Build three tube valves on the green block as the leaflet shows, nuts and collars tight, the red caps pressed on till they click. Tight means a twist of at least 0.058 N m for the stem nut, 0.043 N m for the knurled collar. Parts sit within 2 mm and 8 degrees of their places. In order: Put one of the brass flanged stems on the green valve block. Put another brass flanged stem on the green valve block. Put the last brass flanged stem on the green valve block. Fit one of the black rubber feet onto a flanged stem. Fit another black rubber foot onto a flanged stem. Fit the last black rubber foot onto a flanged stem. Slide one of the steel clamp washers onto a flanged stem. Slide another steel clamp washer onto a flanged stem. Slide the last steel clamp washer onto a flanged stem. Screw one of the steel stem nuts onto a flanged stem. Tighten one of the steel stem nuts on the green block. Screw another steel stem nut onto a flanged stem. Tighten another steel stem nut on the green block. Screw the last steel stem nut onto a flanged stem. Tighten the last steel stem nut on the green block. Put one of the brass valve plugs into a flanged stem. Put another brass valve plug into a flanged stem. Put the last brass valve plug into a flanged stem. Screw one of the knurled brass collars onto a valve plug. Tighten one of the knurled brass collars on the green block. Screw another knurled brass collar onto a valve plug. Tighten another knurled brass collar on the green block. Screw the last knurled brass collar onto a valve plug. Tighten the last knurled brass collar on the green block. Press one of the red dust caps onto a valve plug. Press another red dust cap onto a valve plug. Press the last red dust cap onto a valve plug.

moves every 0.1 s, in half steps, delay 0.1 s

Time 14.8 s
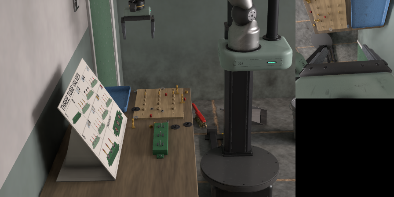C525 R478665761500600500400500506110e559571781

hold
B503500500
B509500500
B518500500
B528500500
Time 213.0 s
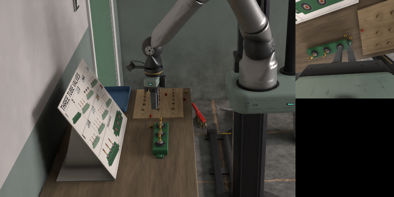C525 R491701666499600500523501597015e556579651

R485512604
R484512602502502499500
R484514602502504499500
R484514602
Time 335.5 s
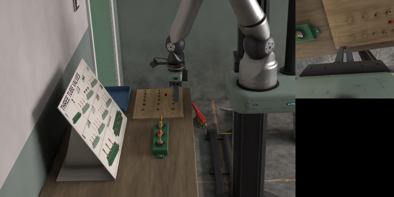C525 R513708688500600500513500599008e554570674

R467484405
R467484405
R467484405
R466486404
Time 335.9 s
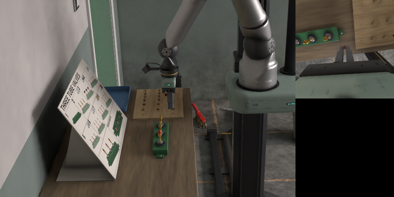C525 R506704666500600500513500599008e558572663

R466486404
R468486407
R475486422
R480490442
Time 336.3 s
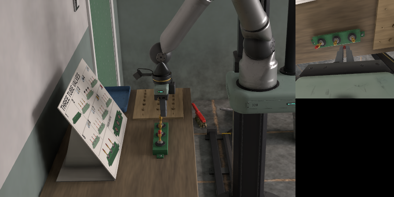C525 R499701645500600500513500599008e560576653

R488496470
R496500490
hold
hold
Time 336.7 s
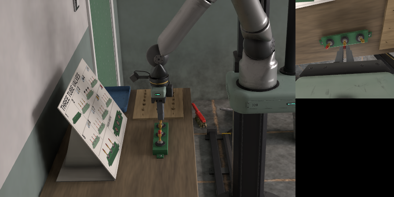C525 R497700639500600500513500599008e560577649

hold
R501510502
R501522502
R500522500
R500514500
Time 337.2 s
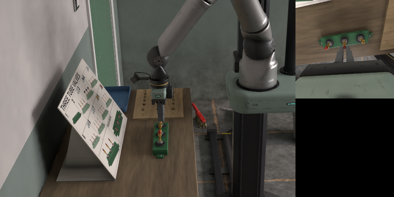C525 R497703640500600500513500599008e559578648

R500508500
hold
hold
hold
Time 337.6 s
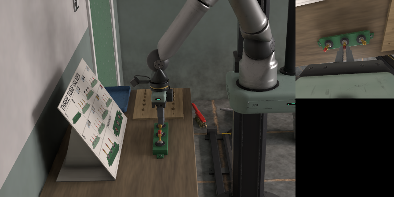C525 R497705639500600500513500599008e557579648

R500506500
R500512500
R500514500
R500514500
R500516500
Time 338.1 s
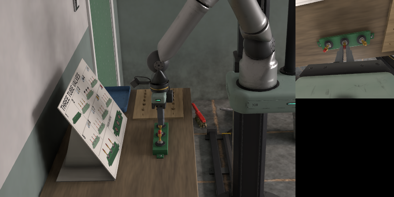C525 R497706639500600500513500599008e557580647

hold
hold
R500506500
R502500499
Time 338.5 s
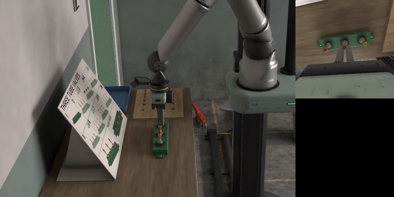C525 R497706639500600500513500599008e557580647

R500498500
R500498500500500500510
R500498500500500500509
hold
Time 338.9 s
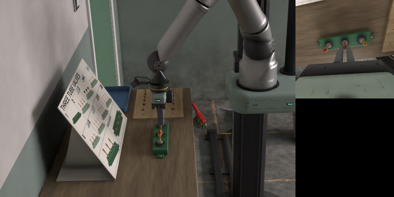C525 R497706639500600500513500599018e557580647

hold
R501496502
R501468506
R501444516
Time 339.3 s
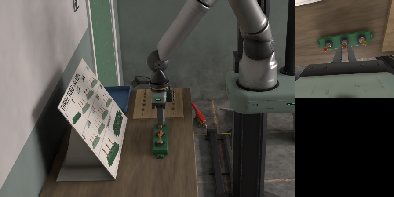C525 R497704640500600500513500599017e557580648

R504458552500502500500
R506488588500506500500
R506508605500506500500
R510518607502506499500
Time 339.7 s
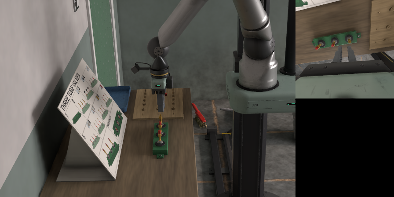C525 R498698654500600499515500599017e560574656

R510520607502506499500
R507520606500506500500e473500533
R507520606500506500500
R507522606500506500500
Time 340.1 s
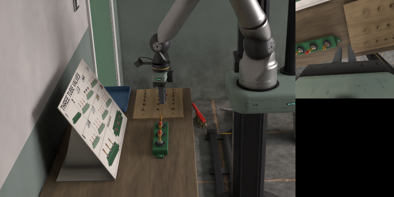C525 R500702678500600500520500598017e555573664

R508522608500506500500
R510520607501506502500
R509520605503506501500
R509520605502506499500
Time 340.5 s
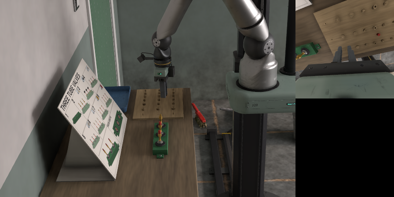C525 R502707702500600500524500597017e547574674

R507520606500506500500
R509520605500506500500
R507518587500504500500
R504514566501504502500
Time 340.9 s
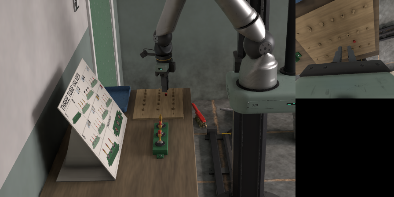C525 R503711725500600499528500596017e539577687

R503506538
hold
hold
hold
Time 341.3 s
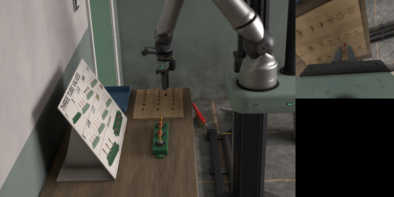C525 R504713732500600500530500595017e536579693

R500522500
R500542500
R500538500
R502522499
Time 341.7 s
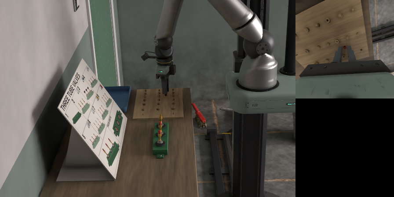C525 R504718732500600500530500595017e533581695

hold
R499502498
hold
R500500500500500500483
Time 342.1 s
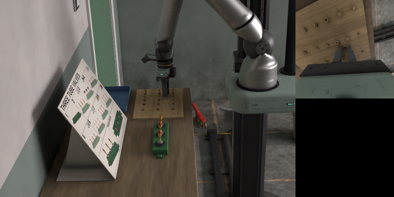C525 R504720731500600500530500595017e531583696

hold
hold
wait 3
R497484480
R495470458
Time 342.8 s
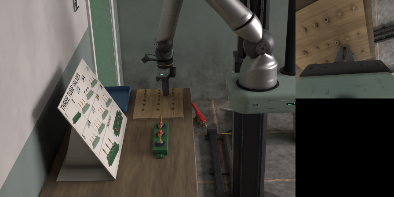C525 R504720731500600500530500595008e531583696

R494470433
R491476414
R490478405
R492478404
